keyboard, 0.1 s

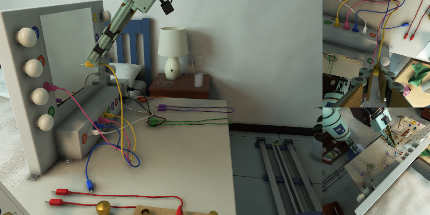R -168 154 683, -63 78 1, -2 -1 -100, 12. Camera 479, -1 41 91, 100 2 0

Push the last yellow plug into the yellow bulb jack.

> d9 r6 w19 e1 x12
